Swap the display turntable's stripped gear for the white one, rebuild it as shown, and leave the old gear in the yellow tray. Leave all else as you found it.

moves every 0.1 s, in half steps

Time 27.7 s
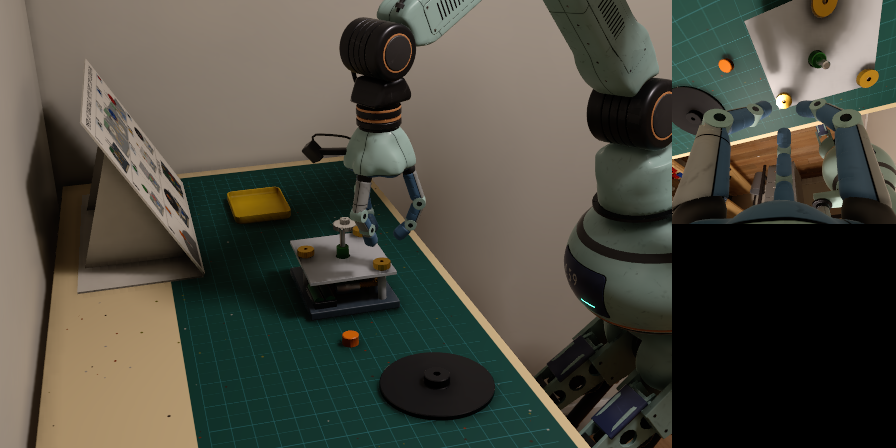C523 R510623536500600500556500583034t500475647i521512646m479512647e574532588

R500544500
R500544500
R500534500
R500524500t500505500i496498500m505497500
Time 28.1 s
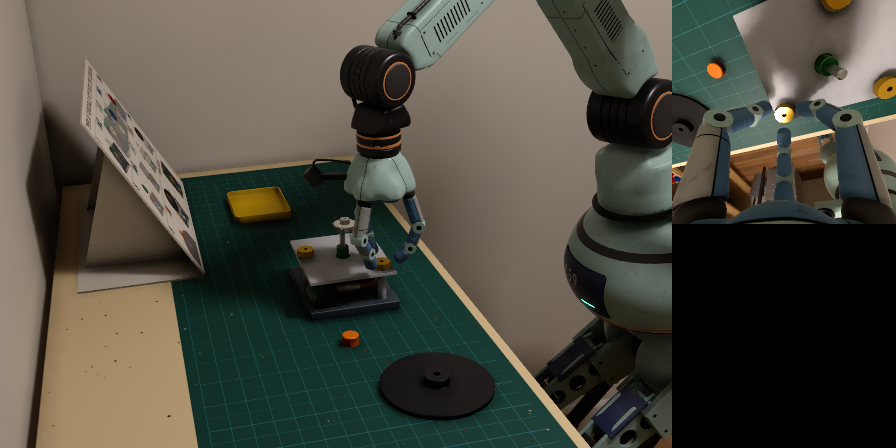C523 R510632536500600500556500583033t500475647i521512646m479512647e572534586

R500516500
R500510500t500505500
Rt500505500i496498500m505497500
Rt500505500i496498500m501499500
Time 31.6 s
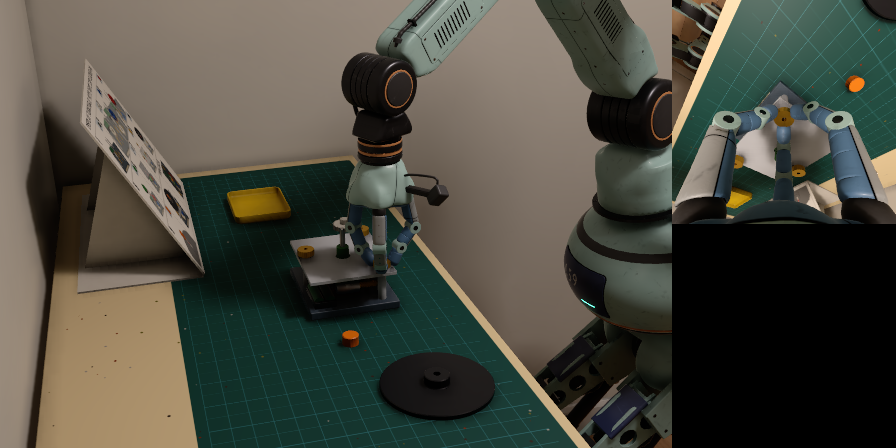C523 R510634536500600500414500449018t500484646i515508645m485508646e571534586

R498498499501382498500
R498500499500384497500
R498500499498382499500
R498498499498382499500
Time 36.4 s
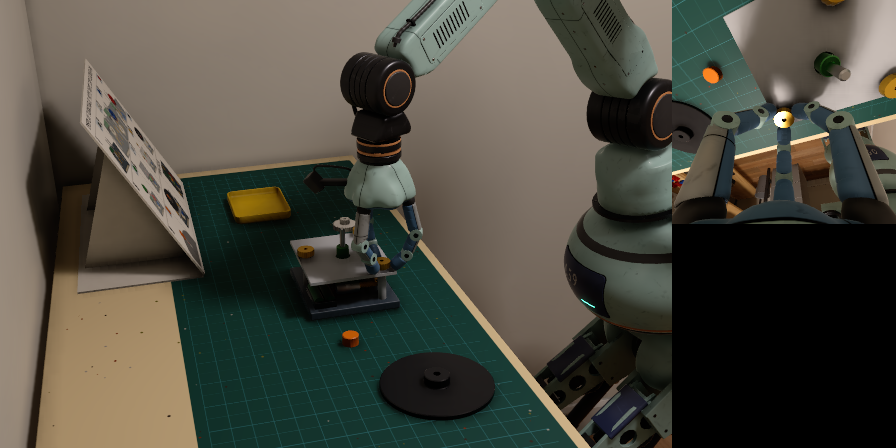C523 R510633536500600500560500580023t500481647i516509647m482510647e571535586

Rt500507498i494497497m510494496
Rt500511496i489494494m514492493
hold
R500500500500472500500
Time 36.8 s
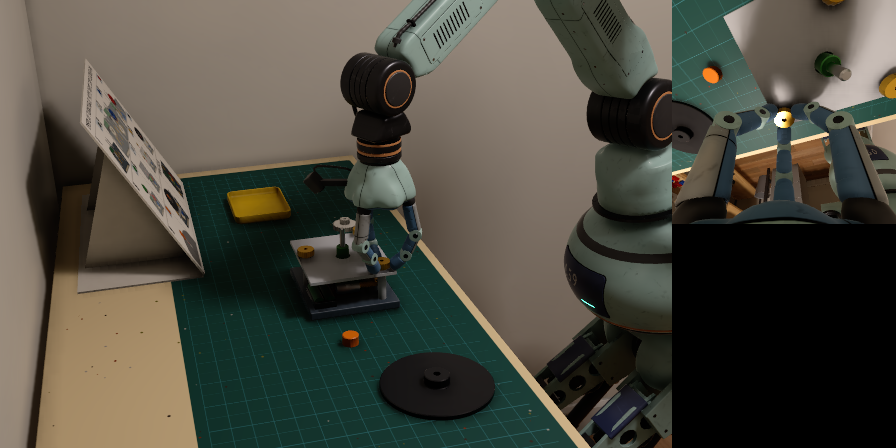C523 R510634536500600500557500582019t500483647i515509646m484509647e571535586

R500500500500426500500
R500500500498394499500
R500500500498382499500t500509495i489493494m514493493
R500500500498380499500t500511495i488492493m515492492
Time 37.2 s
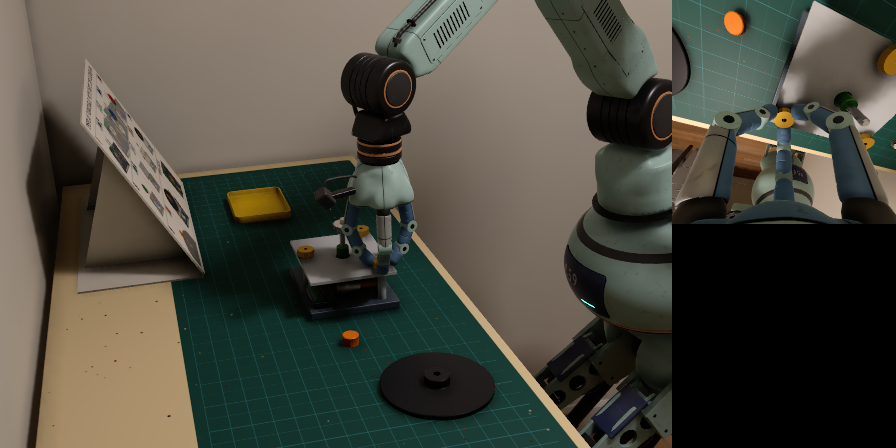C523 R510634536500600500482500598019t500483646i515509646m484509647e571535586

R500500500501382498500t500512494i486491492m517491491
R499500502500384500500m518491490
R499500502498380499500
R499498502498384499500
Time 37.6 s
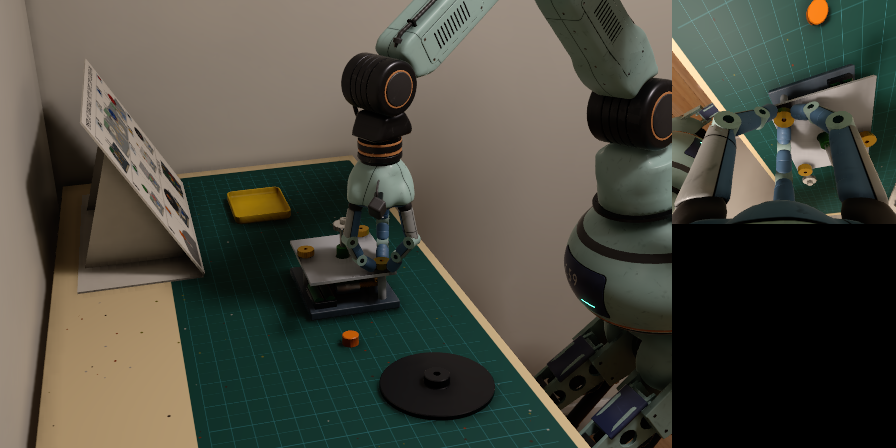C523 R510634536500600500413500549019t500483646i515508646m485509646e571534586

R500500500500382497500
R500500500500382500500
R499498502500382500500
R499498502498382499500
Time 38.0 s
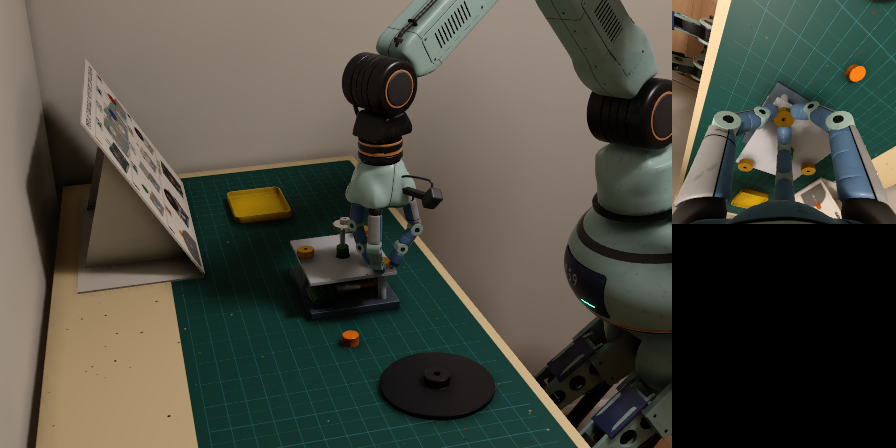C523 R510633536500600500407500463019t500483646i515508646m485509646e571534586

R498500499500382497500
R498500499501382498500
R500498500500382500500t500513493i485493492m516491491
R500498500498380499500
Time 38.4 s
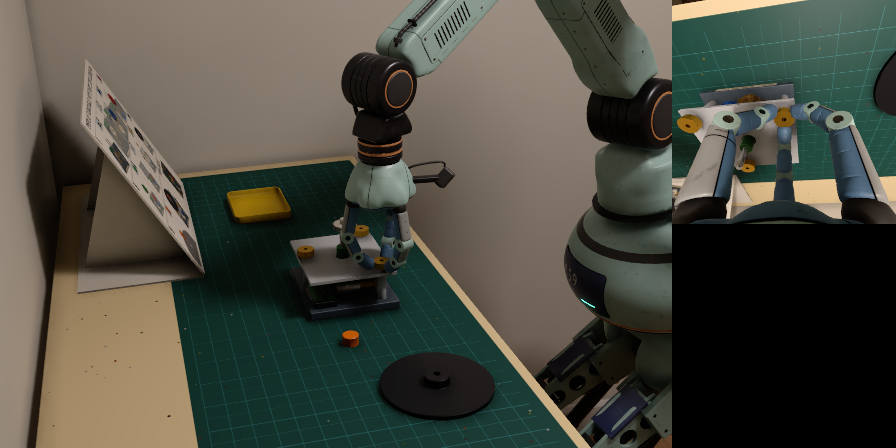C523 R510633536500600500471500404019t500483646i515509646m485509646e571534586

R500500500498384499500
R498500499498382499500
R498498499500380500500
R500498500500382500500
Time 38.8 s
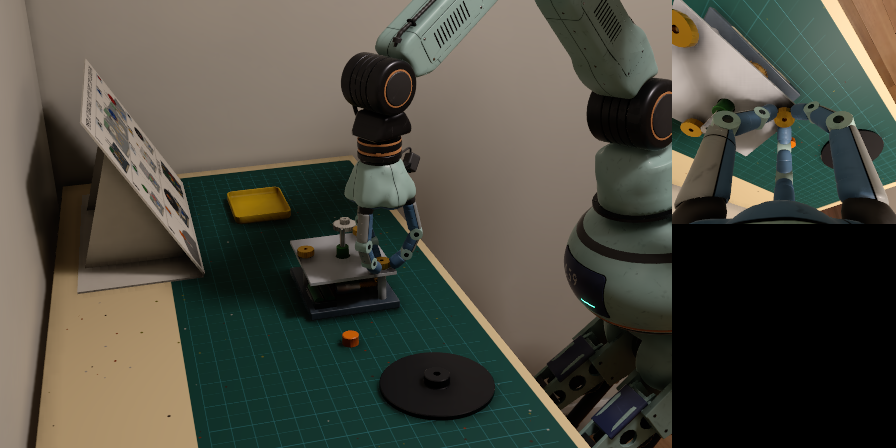C523 R510633536500600500557500418019t500483646i515509646m485509646e571534586

R500500500501382498500
R500500500501384498500
R500498500498384499500
R500498500498380499500t500506497i492496496m508495496
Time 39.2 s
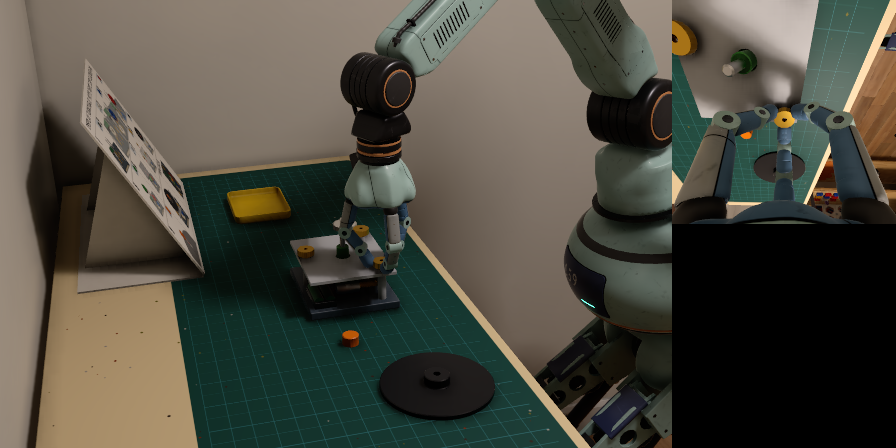C523 R510633536500600500600500492019t500483646i515509646m485509646e571535586

R500500500498380499500t500501500i499500500m501500500
R500500500500410500500t500498500i502501500m499501500
R500500500500456500500t500496500i503502500m497502500
hold
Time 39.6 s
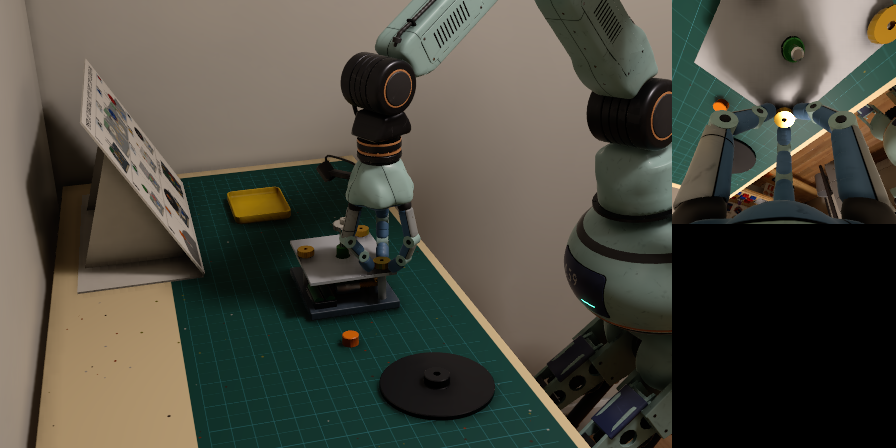C523 R510633536500600500590500543025t500480646i517511646m482510647e571535586

R500500500
Rt500499500i501500500m499501500
R500498500500526500500t500499500i501500500m499501500
R500498500502574501500
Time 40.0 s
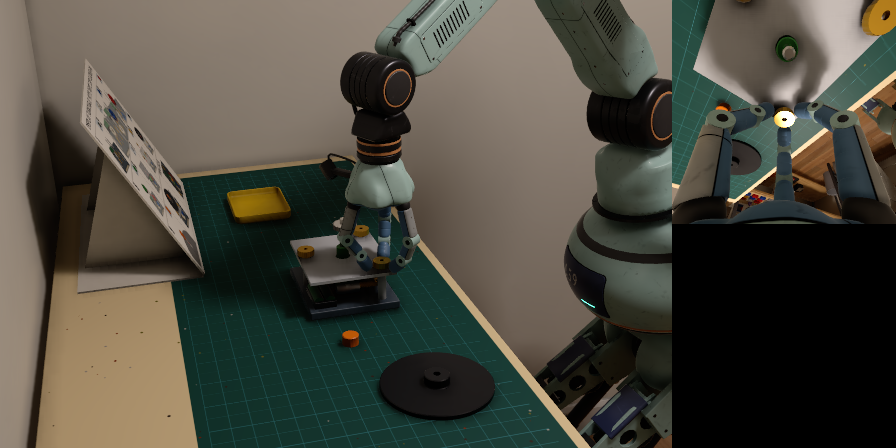C523 R510633536500600500596500528028t500478646i519511646m481512647e571535586

R500500500502606501500m499500500
R500500500500616500500t500499501i501500501
R500500500500618500500
R500500500502618501500t500499500
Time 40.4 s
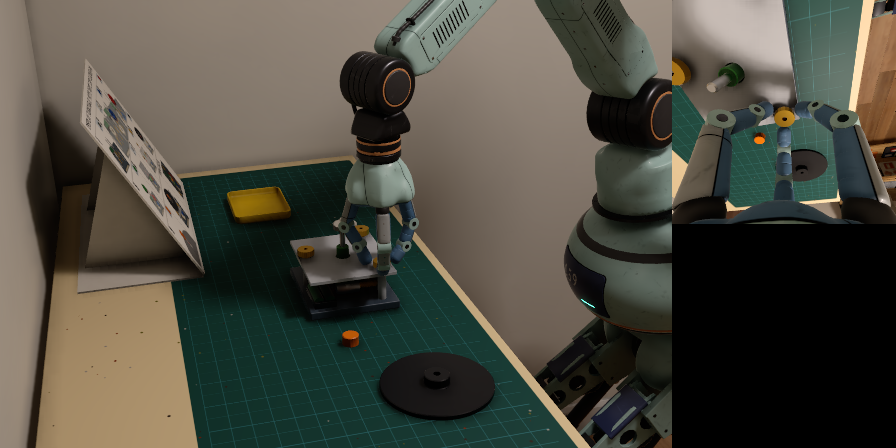C523 R510633536500600500583500444030t500477647i520512647m480511647e571535586

R500500500502616501500
R500500500502616501500
R500500500502618501500
R500500500502616501500
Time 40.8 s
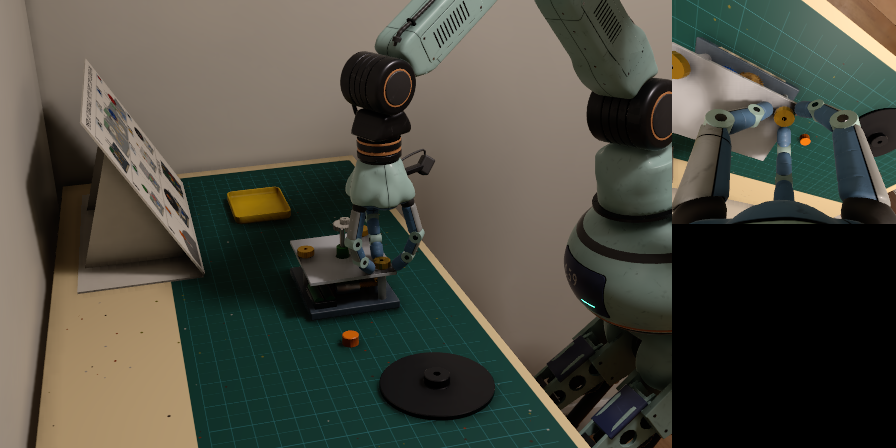C523 R510633536500600501509501400030t500477646i520511647m480511647e571535586

R500500500500616503500
R500500500499616502500
R500500500500620500500
R500500500500618500500
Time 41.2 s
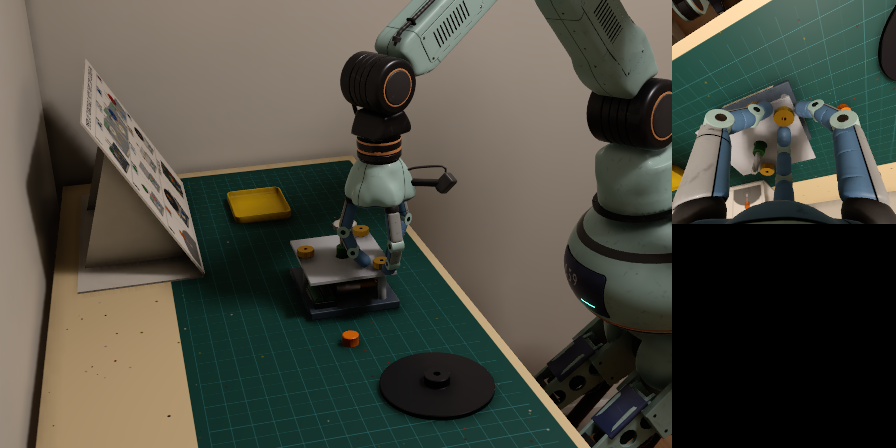C523 R510633536500600500428500431030t500477646i520511647m480511647e571535586

R500502500502616501500
R500500500502616501500
R500500500502618501500
R500500500500620503500
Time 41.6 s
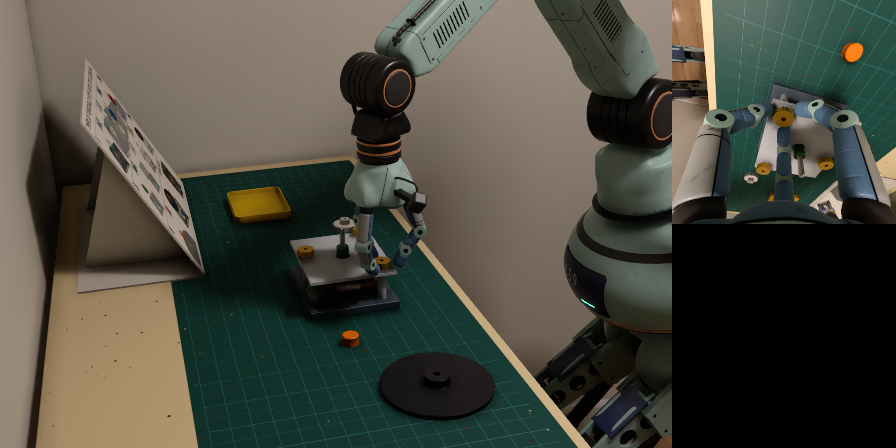C523 R510633536500600501401500512030t500477646i520511647m480511647e571535586

R500500500500620503500
R500500500499616502500
R500500500500618500500
R500500500502618501500
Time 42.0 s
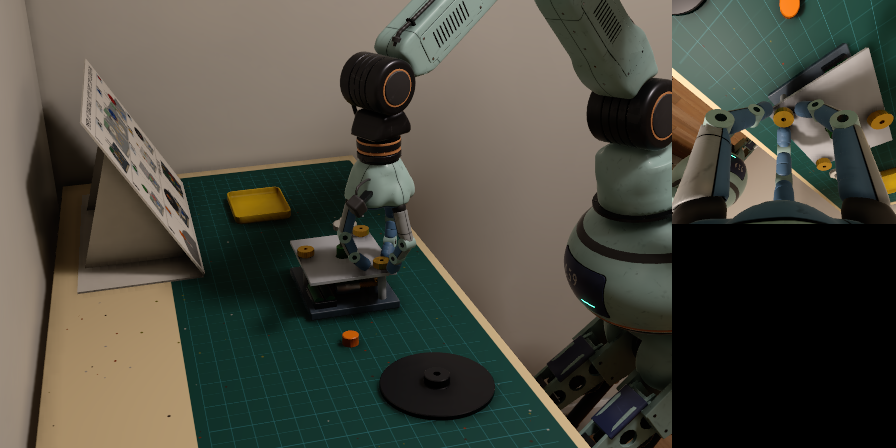C523 R510633536500600500447500585030t500477646i520511647m480511647e571535586

R500500500502616501500
R500500500500618503500
R500500500500618503500t500504501i495497500m505497500
R500502500500616500500t500504501
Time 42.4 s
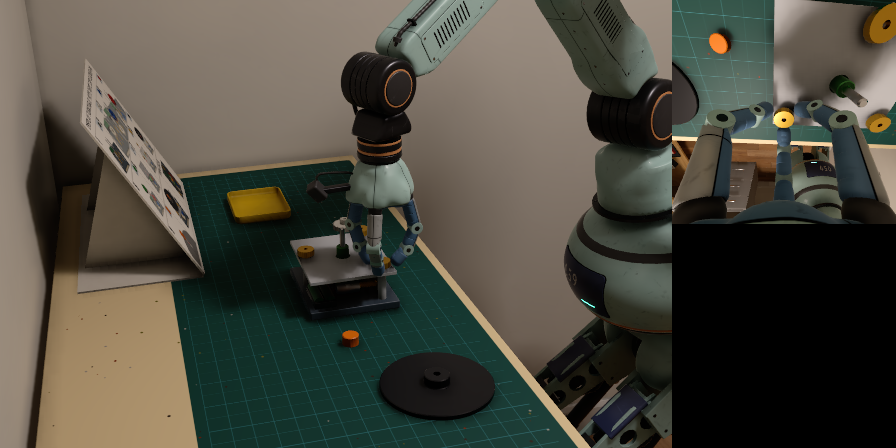C523 R510633536500600500533500594026t500479647i518510647m482510647e571534586

R500502500500590500500t500505500i495497500m505497500
R500500500502544501500t500506499m501499499
Rt500506499i499500499
Rt500504498i493497497m506496497
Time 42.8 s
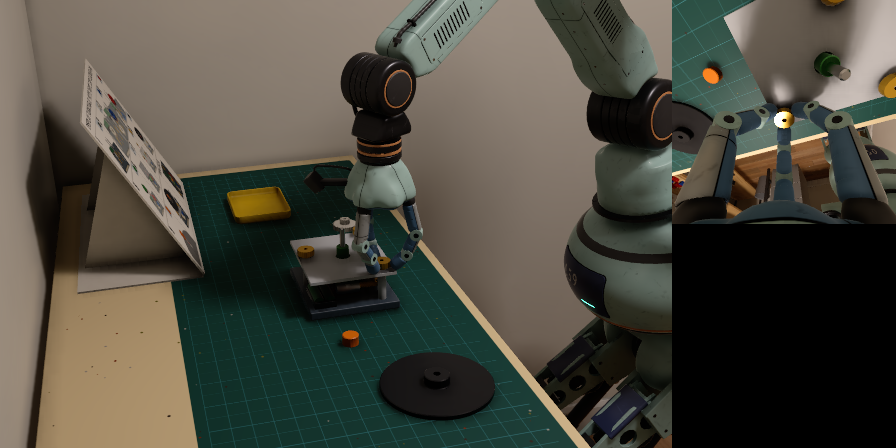C523 R510633536500600501560500580022t500483647i517509648m483510647e571535586

Rt500508496i487493493m513493494
R502500501498472499500t500509495i485492492m515492493
R500500500498426499500i486492493m513493494
R500500500500394500500
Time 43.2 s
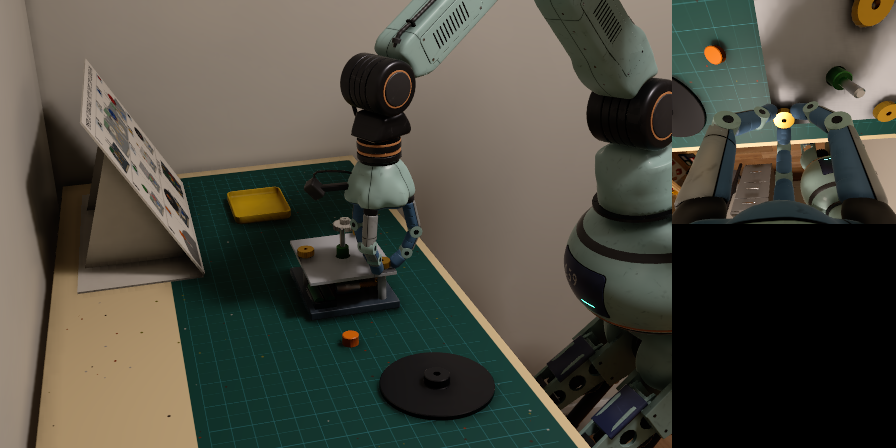C523 R510634536500600500526500596019t500483646i515508647m484509647e571535586

R500500500500384500500t500510495i485492492m515492493
R500500500498384499500t500511495i484491491m516492492
R500500500500384497500t500513494i482490490m518491491
R500498500500384497500
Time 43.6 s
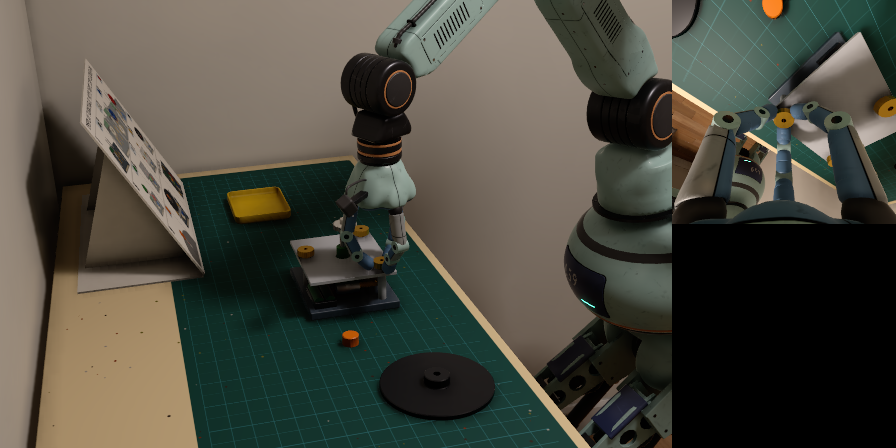C523 R510634536500600501443500582019t500483646i515508647m484509647e571535586

R500498500498380499500
R499500502498380499500
R499500502498382499500
R500500500498382499500
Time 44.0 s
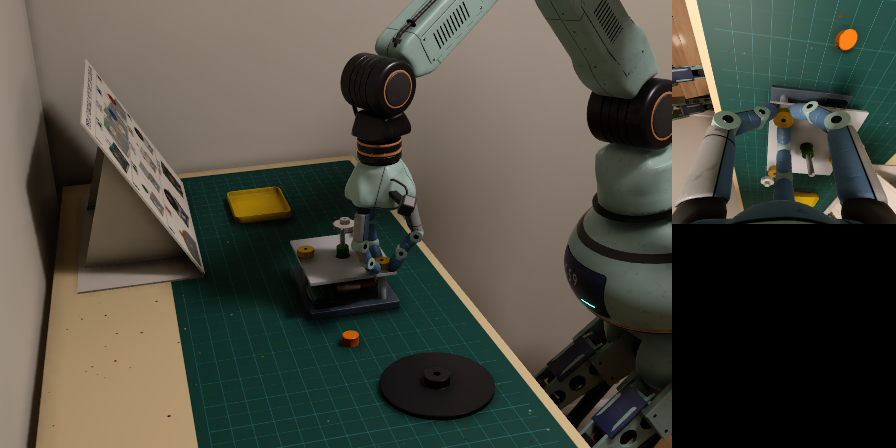C523 R510634536500600500400500506019t500483646i515508647m485509647e571535586

R500500500500382500500
R500500500500382500500
R499500502500382497500
R499498502500382497500
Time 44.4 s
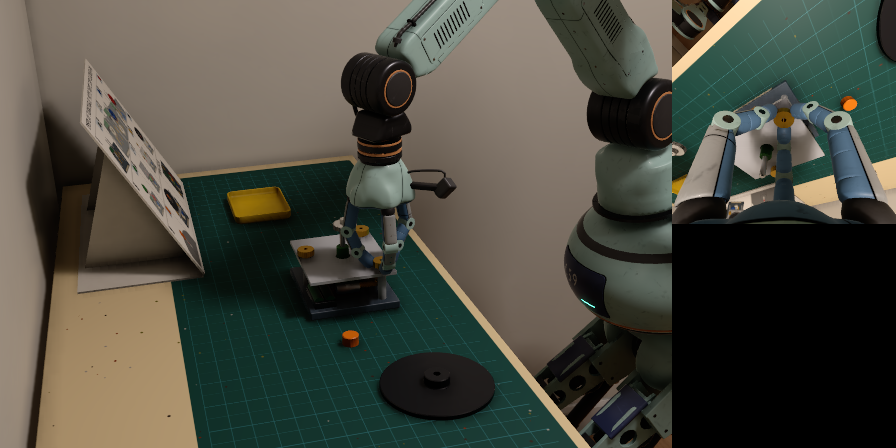C523 R510634536500600500433500426019t500483646i515508647m485509647e571535586

R500500500500384500500
R500500500500384500500
R498498499500384497500
R498500499500380497500
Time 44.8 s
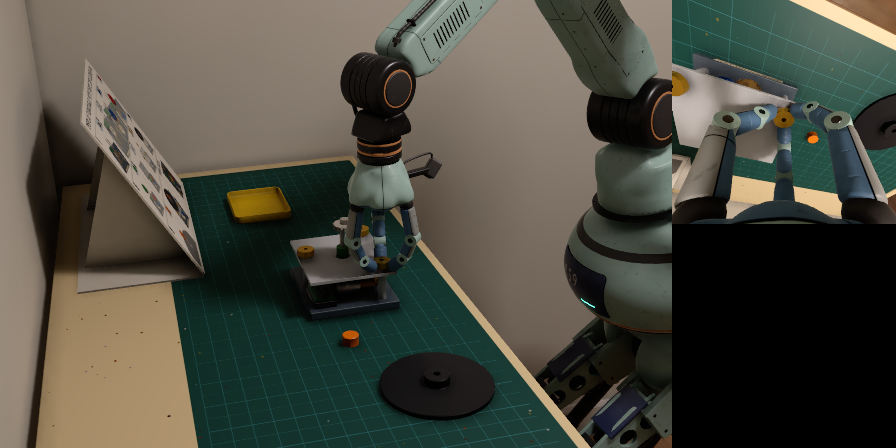C523 R510633536500600500515500401019t500483646i516508647m485509647e571535586

R500500500498382499500
R500500500500382500500
R500500500500382500500
R500500500498382499500
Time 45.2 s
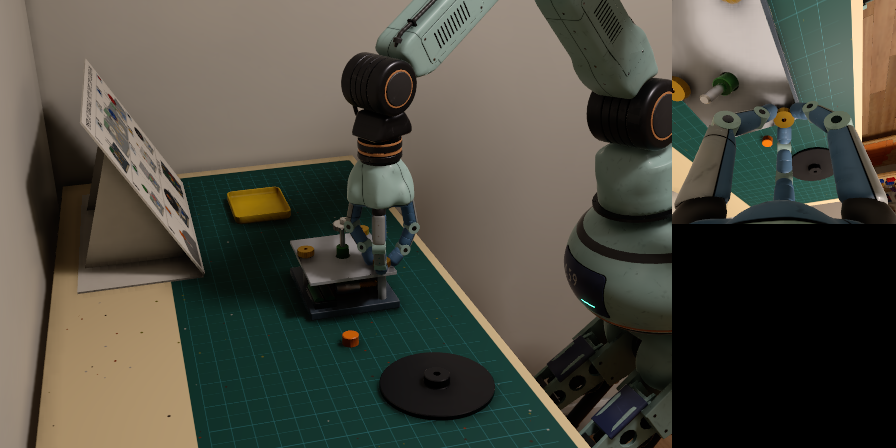C523 R510633536500600500587500450019t500483646i516508647m485509647e571534586

R500500500498384499500
R498500499500384500500t500507497i490495496m509496496
R498500499500382500500t500499500i500499500m501500500
R500500500500408500500t500498500i502501500m498501500
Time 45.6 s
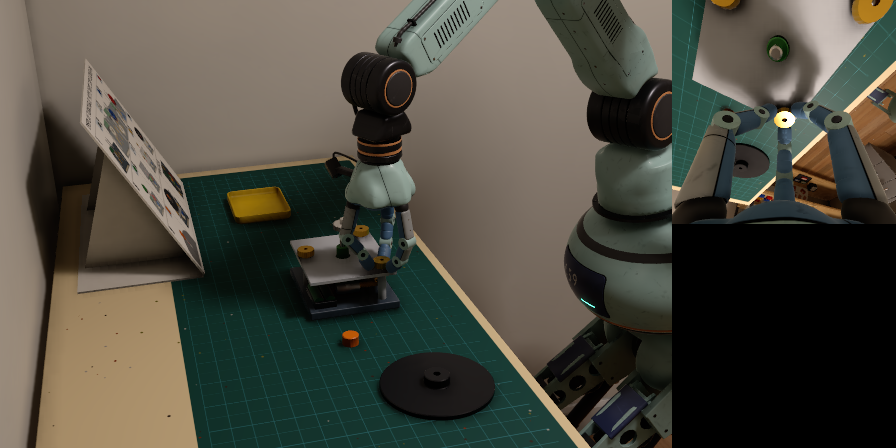C523 R510633536500600500594500533021t500482647i517509648m484510647e571535586

R500500500500458500500t500496500i503502499m497502500
Rt500496499i503502499m497502499
Rt500497500
R500500500500500500500i502501500m498501500
Ri501501500
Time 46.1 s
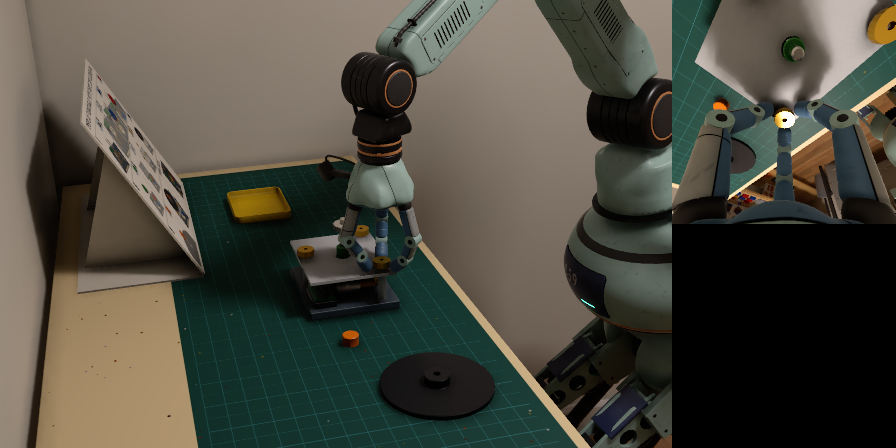C523 R510633536500600500590500543029t500478646i520510647m481512646e571534586

Ri500501500m499500500
R500500500500526500500
R500498500500574500500
R500498500500608500500
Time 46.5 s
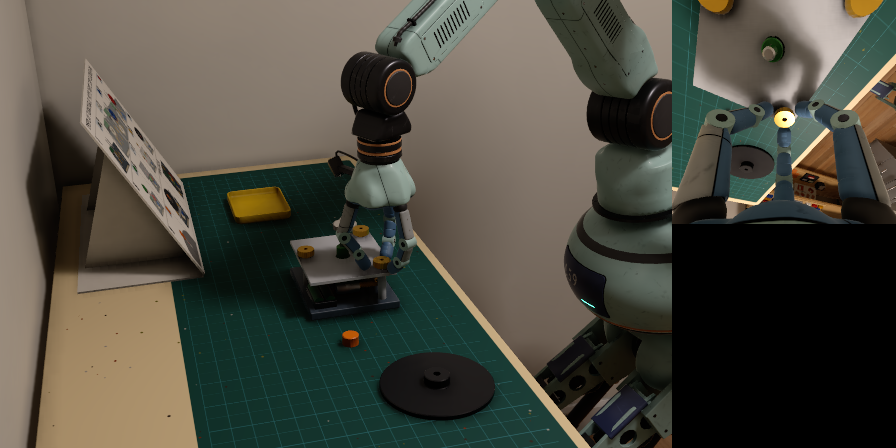C523 R510633536500600500598500519030t500477647i520511647m480512646e571534586

R500500500502618501500
R500500500502618501500
R500500500502620501500
R500500500500618500500
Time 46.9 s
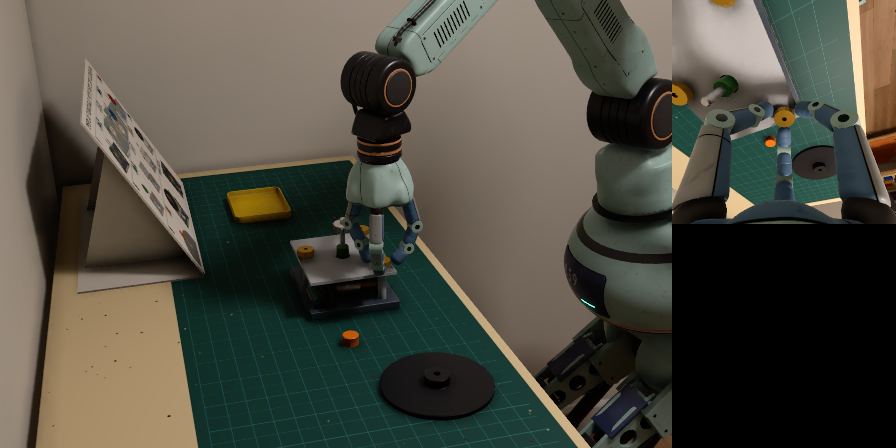C523 R510633536500600501569500428030t500477647i520512647m480512646e571535586

R500500500500618500500
R500500500502616501500
R500500500502618501500
R500500500500620503500
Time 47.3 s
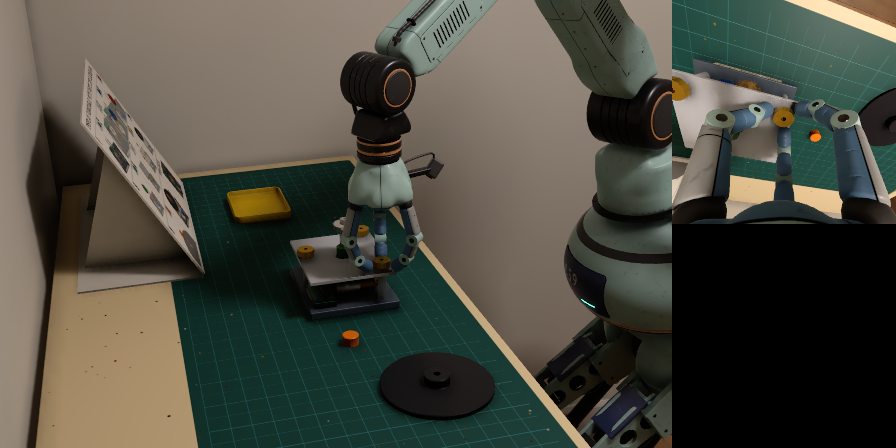C523 R510633536500600500487500401030t500477647i520512647m480512646e571535586

R499500502500618503500
R500500500500618500500
R500500500500618500500
R500500500502618501500
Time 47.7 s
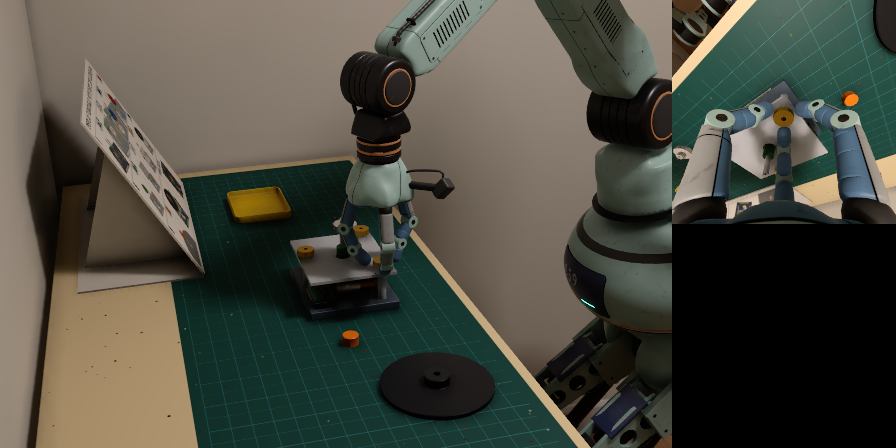C523 R510633536500600500421500439030t500477647i520512647m480512646e571535586

R500500500502618501500
R500500500499618502500
R500500500499620502500
R500500500502616501500
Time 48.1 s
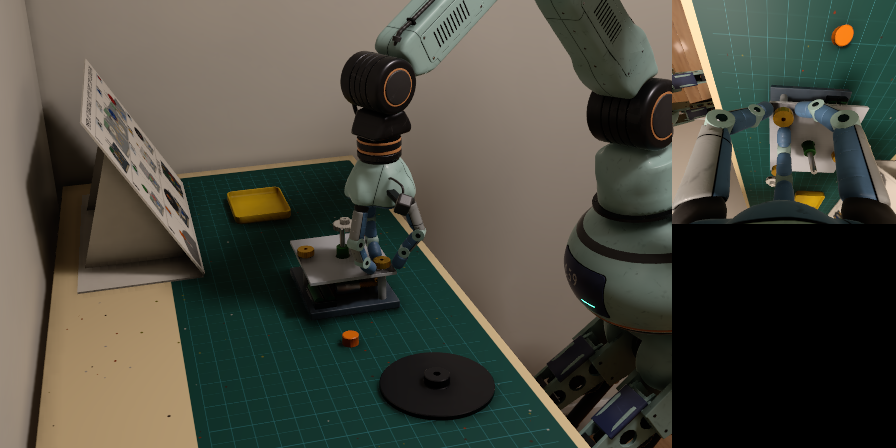C523 R510633536500600500406500534030t500477647i520512647m480512646e571534586

R500500500502618501500
R500500500502618501500
R500500500500620500500
R500500500500616503500
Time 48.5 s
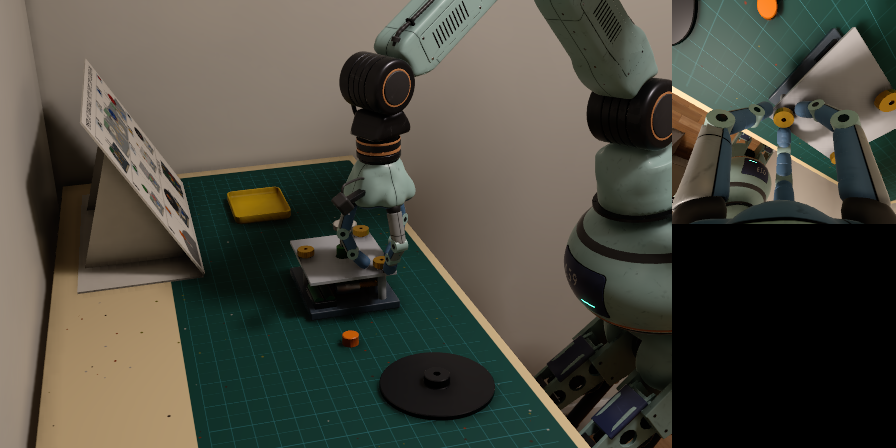C523 R510633536500600500467500594030t500477647i520512647m480512646e571535586

R500500500500616503500
R502500501502618501500t500505500i495497500m504498500
R500502500502616501500
R500502500500594500500t500505500m504498500
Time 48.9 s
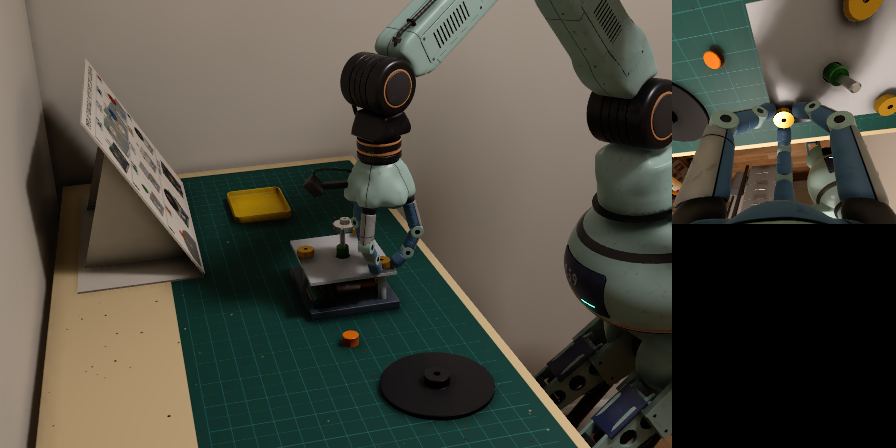C523 R510633536500600501550500587023t500481647i517509647m483511647e571535586

R500502500500544500500t500501500i495497500m504497500
R500500500t500503499i495498498m504497498
Rt500508496i489495494m510494495
R500500500500500500500t500510496i488494493m511493494
Rt500509496
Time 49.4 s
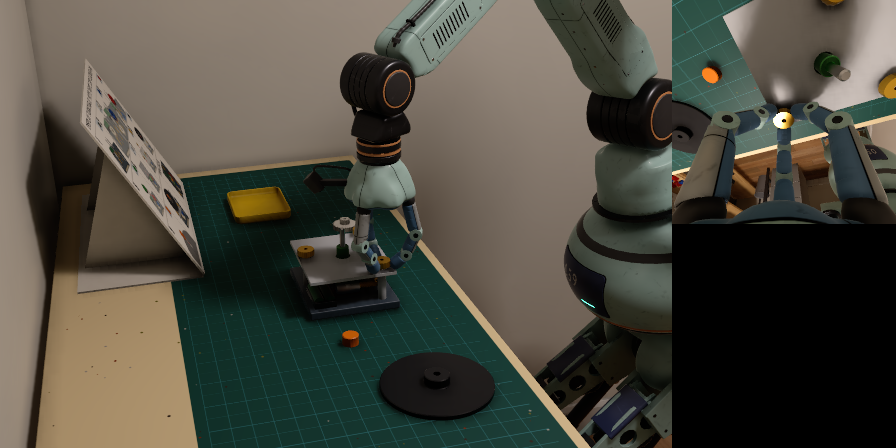C523 R510633536500600500559499580020t500482646i515509646m484509646e571535586

R500500500500474500500
R500500500500426500500
R500498500498394499500m511494494
R500498500498384499500t500509496i489493494m512494494
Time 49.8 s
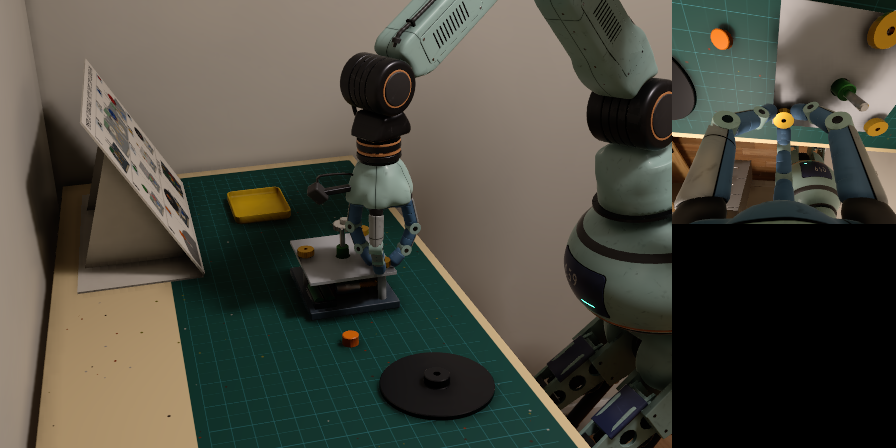C523 R510633536500600500505500600020t500482646i515509646m484509646e571535586

R500500500498380499500t500510495i487492493m514493493
R500500500498384499500t500512495i486491492m515492492
R500498500498382499500t500512494i485491491m516491491
R500498500500380500500
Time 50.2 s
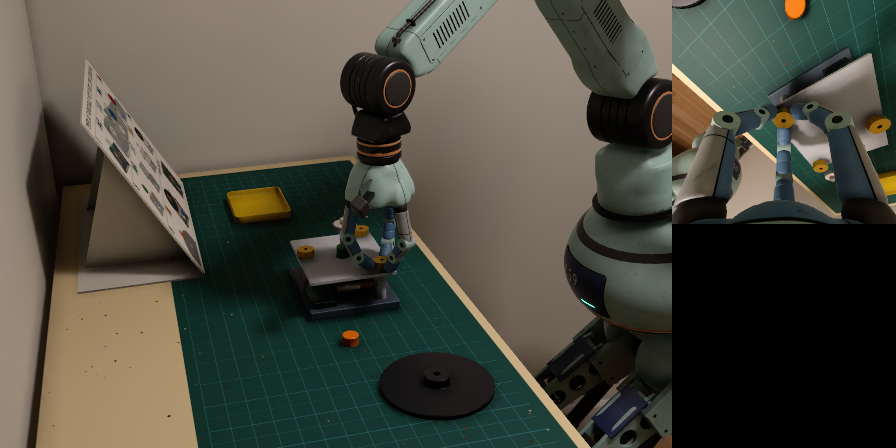C523 R510633536500600500426500567019t500483646i515508646m484509646e571535586

R500500500500380500500
R500498500500380497500
R499498502500382497500
R499500502498382499500
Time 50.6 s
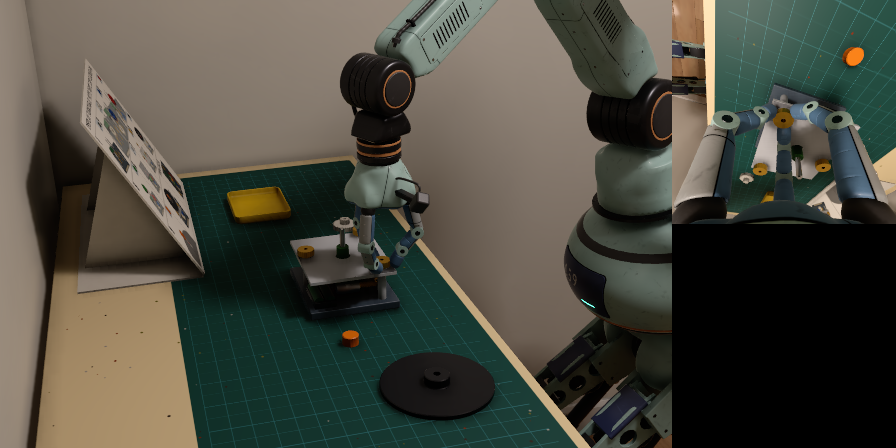C523 R510633536500600500401500483019t500482646i515508646m485509646e571535586

R500498500498380499500
R500498500500384500500
R499498502500384500500
R499498502498382499500
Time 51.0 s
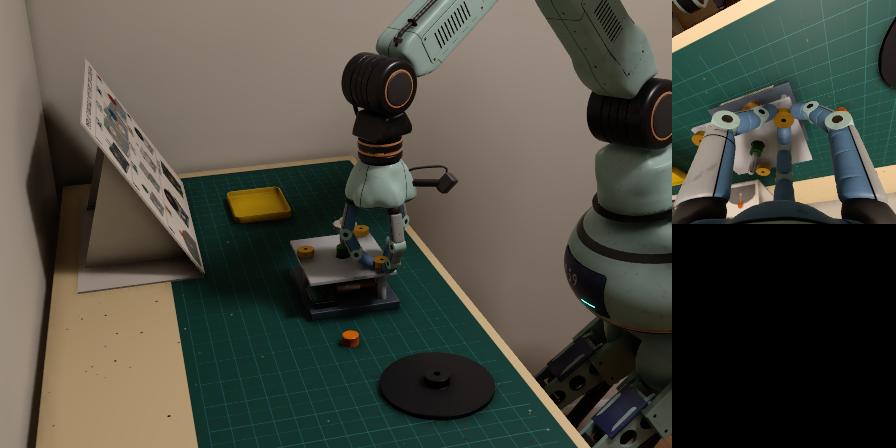C523 R510633536500600500451500413019t500482646i515508646m485509646e571534586

R499498502500380497500
R500498500500382500500i484492491m514491492
R500498500500382500500
R500498500498382499500
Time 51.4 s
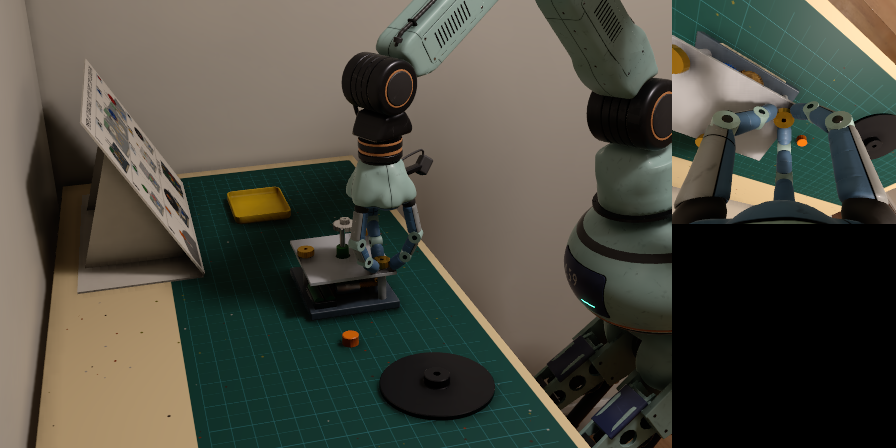C523 R510633536500600500537500407019t500482646i515508646m485509646e571534586

R498498499500380497500
R498498499500384500500
R498498499500382500500
R500498500498384499500
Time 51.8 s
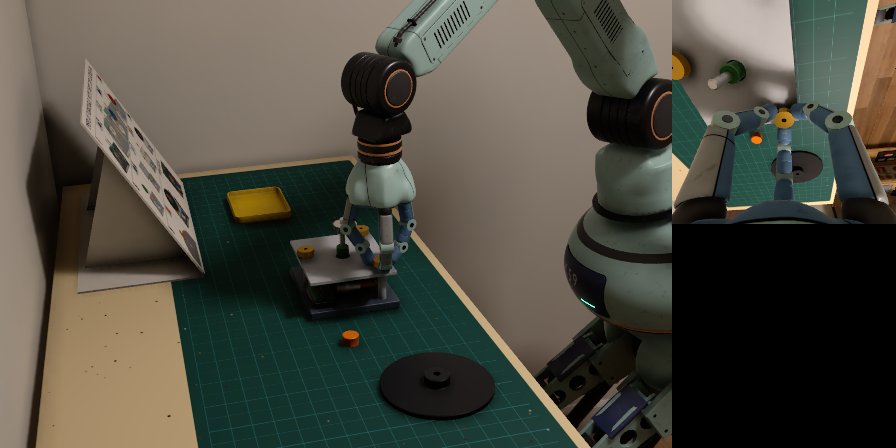C523 R510633536500600501596500470019t500483646i515508646m485509646e571535586

R498500499498380499500t500506497i492496496m507495496
R500498500498384499500t500500501i500500501m501500500
R500498500500410500500t500498500i502501500m498501500
R500500500500456500500t500496500i503501500m497502500
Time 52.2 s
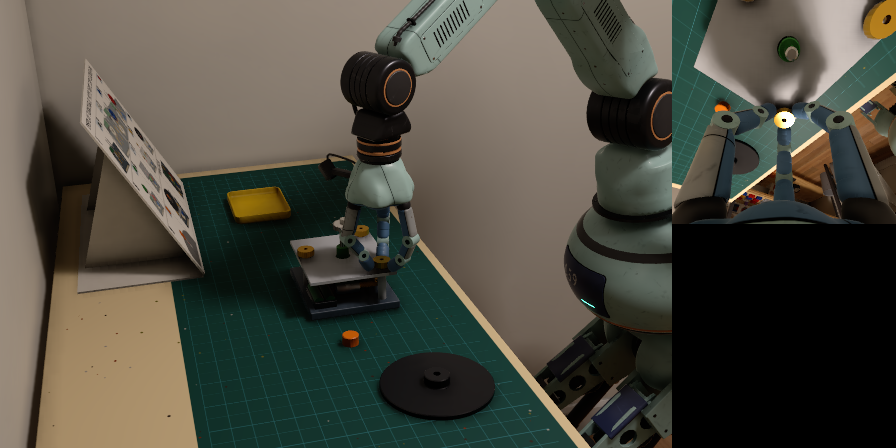C523 R510633536500600500592500539023t500481647i517510647m483510647e571534586

R500500500500488500500t500497499
hold
Rt500499500i501501500
R500500500500528500500i501501500
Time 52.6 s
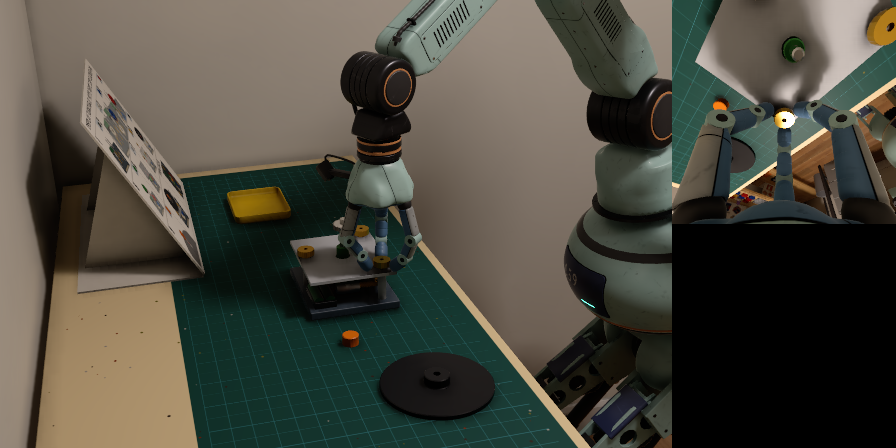C523 R510633536500600500591500541028t500478646i519510647m481511646e571534586

R500500500500574500500
R500500500502606501500t500499501i501501500m499500501
R500500500502616501500
R500500500502618501500m499500500
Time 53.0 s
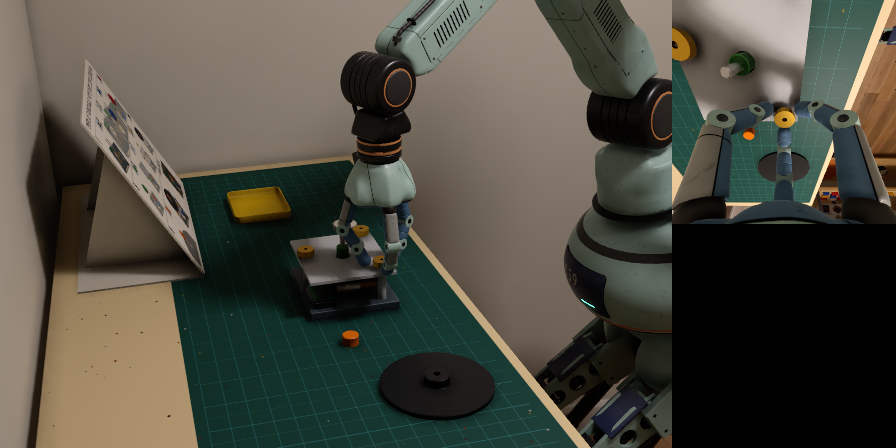C523 R510633536500600500593500464030t500477647i520511647m480512647e571534586

R500500500502616501500
R500500500500618500500
R500500500499618502500
R500500500502618501500
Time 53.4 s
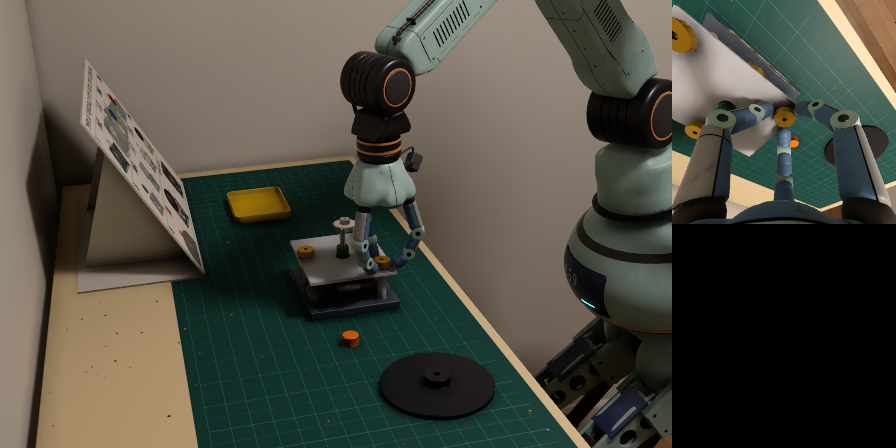C523 R510633536500600500532500405030t500477647i520511647m480512646e571534586

R500500500502618501500
R500500500502620501500
R500498500500618500500
R500500500499618502500
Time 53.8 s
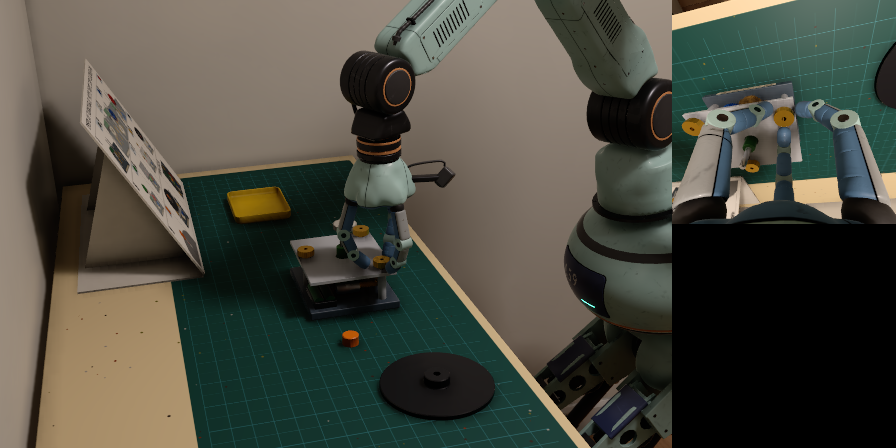C523 R510633536500600500446500416030t500477647i520511647m480512646e571535586

R500500500500618503500
R500500500502618501500
R500500500500618500500
R500500500500618500500
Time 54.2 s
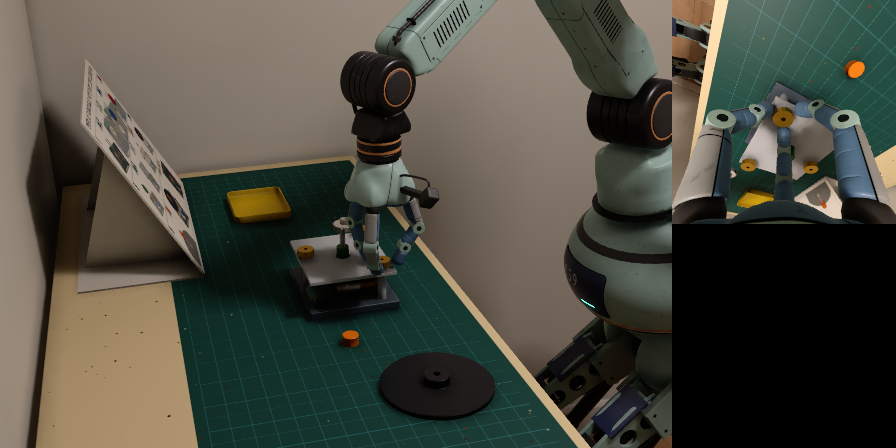C523 R510633536500600500401500489030t500477647i520511647m480512646e571534586

R500500500502620501500
R500500500502618501500
R500500500500616503500
R500500500500620503500
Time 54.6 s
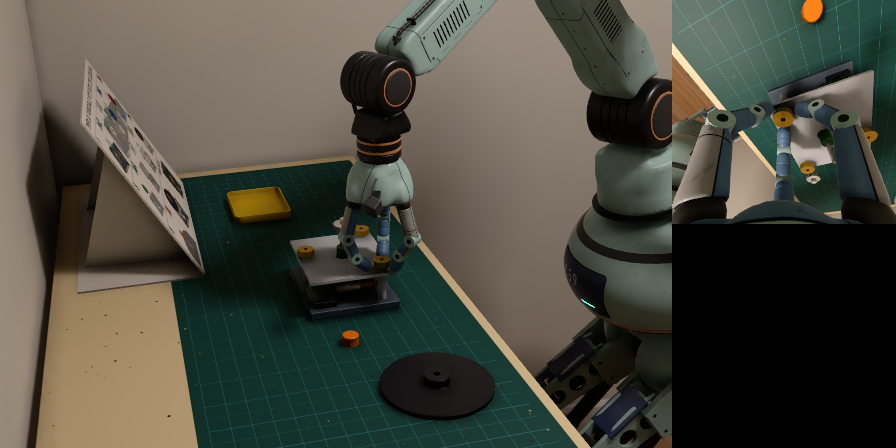C523 R510633536500600501429499570030t500477647i520511647m480512646e571534586

R500500500500620500500
R500500500500620500500
R500500500502618501500
R500500500502620501500t500506500i495497500m504498500
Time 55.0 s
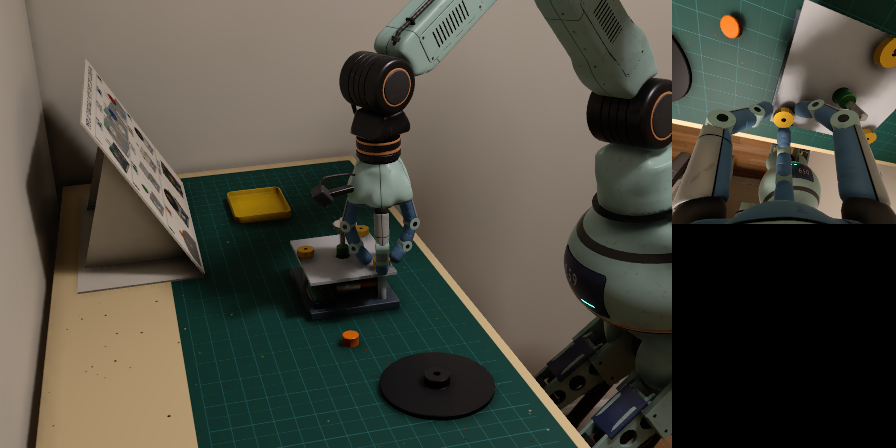C523 R510633536500600500511500599030t500477647i520511647m480512646e571535586

R500502500500616503500
R500502500500592503500t500506500m504498500
R500500500500546500500t500502499i495497499m501499500
R500500500t500504498i496498498m503497498
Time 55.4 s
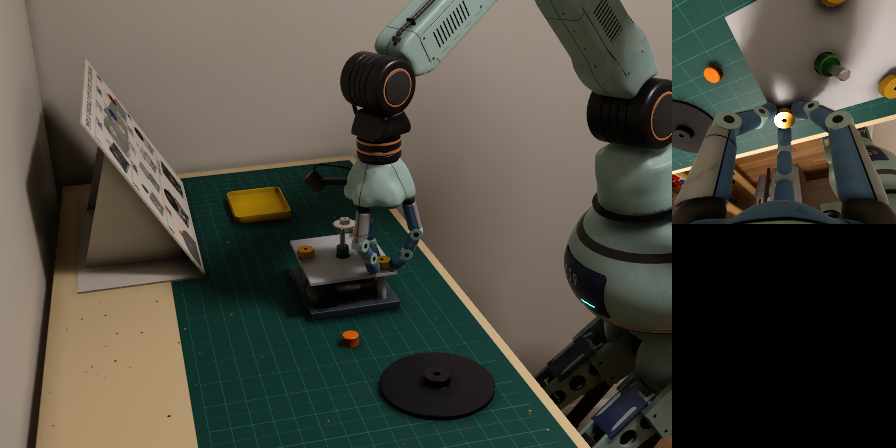C523 R510633536500600500560500580022t500482647i516508647m483511647e571534586

Rt500509496i489495495m509494495
Rt500511495i487494493m512492493
Rm512492494
R502500501500492500500i488495494
R502498501500454500500t500509496
